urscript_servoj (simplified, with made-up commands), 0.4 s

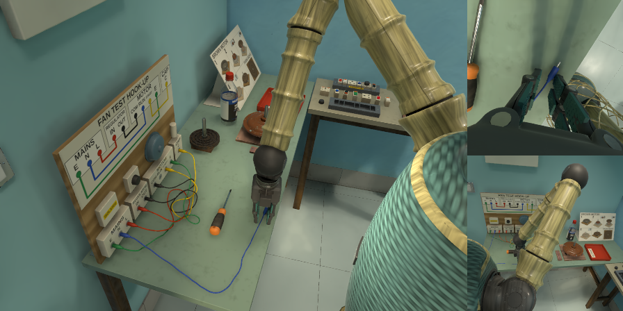R joints 134 21 23 139 -93 -33 163, 474 -162 20, 2 -4 -100, -93 -37 0, 24. Torso joints 528. Camera 234 492 835, 36 -67 -65, -87 -49 2
servoj([2.3307, 0.3718, 0.3929, 2.4301, -1.6298, -0.5774, 2.8479])
rq_move(199)
set_torso([0.528])

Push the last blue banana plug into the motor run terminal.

servoj([2.3210, 0.3612, 0.3912, 2.4279, -1.6502, -0.5804, 2.8700])
rq_move(218)
